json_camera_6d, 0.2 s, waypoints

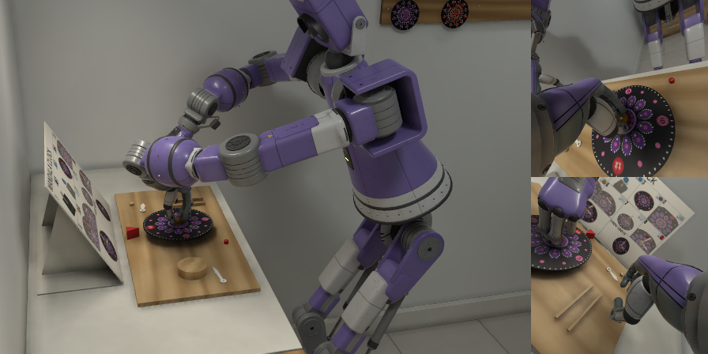R -262 -4 2067, -3 91 41, -86 19 -47, 13, tips 17 27 106, 17 67 108, 6 44 74, -10 40 66. L -227 105 1899, -3 91 41, -61 31 -73, 17, tips 15 -30 124, 24 -63 125, 6 -61 125, -10 -43 56. Base. Camera 921, 3 -92 -40
{"right": {"position": [-0.262, -0.004, 2.067], "rotation": [0.507, 0.362, -0.782, -0.861, 0.186, -0.473], "gripper": 0.013, "thumb": [0.017, 0.027, 0.106], "index": [0.017, 0.067, 0.108], "middle": [0.006, 0.044, 0.074], "ring": [-0.010, 0.040, 0.066]}, "left": {"position": [-0.227, 0.105, 1.899], "rotation": [0.790, 0.268, -0.551, -0.612, 0.308, -0.728], "gripper": 0.017, "thumb": [0.015, -0.030, 0.124], "index": [0.024, -0.063, 0.125], "middle": [0.006, -0.061, 0.125], "ring": [-0.010, -0.043, 0.056]}, "base": [0.000, 0.000, 0.000]}

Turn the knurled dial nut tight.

{"right": {"position": [-0.261, -0.004, 2.066], "rotation": [0.508, 0.361, -0.782, -0.861, 0.185, -0.473], "gripper": 0.013, "thumb": [0.017, 0.027, 0.107], "index": [0.017, 0.067, 0.108], "middle": [0.006, 0.044, 0.075], "ring": [-0.010, 0.040, 0.067]}, "left": {"position": [-0.226, 0.105, 1.898], "rotation": [0.836, 0.236, -0.495, -0.548, 0.324, -0.771], "gripper": 0.019, "thumb": [0.015, -0.029, 0.124], "index": [0.024, -0.064, 0.125], "middle": [0.006, -0.062, 0.125], "ring": [-0.010, -0.042, 0.056]}, "base": [0.000, 0.000, 0.000]}
